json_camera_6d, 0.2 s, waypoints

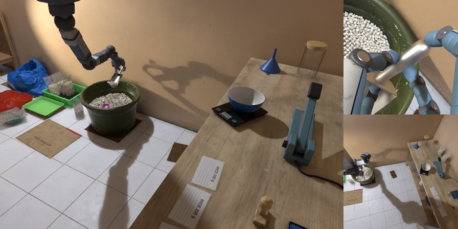R -421 -374 2131, 15 43 89, 93 23 -27, 13, tips 0 -15 146, 50 0 146, 1 14 146, -49 0 146. Base. Camera 1410, 4 -82 -57
{"arm": {"position": [-0.421, -0.374, 2.131], "rotation": [0.324, -0.870, 0.371, 0.935, 0.234, -0.268], "gripper": 0.013, "thumb": [0.000, -0.015, 0.146], "index": [0.050, 0.000, 0.146], "middle": [0.001, 0.014, 0.146], "ring": [-0.049, 0.000, 0.146]}, "base": [0.000, 0.000, 0.000]}

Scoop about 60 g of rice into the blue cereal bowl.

{"arm": {"position": [-0.420, -0.395, 2.116], "rotation": [0.324, -0.870, 0.372, 0.935, 0.234, -0.268], "gripper": 0.001, "thumb": [0.001, 0.006, 0.133], "index": [0.013, 0.001, 0.135], "middle": [0.000, -0.018, 0.123], "ring": [-0.014, 0.000, 0.134]}, "base": [0.000, 0.000, 0.000]}
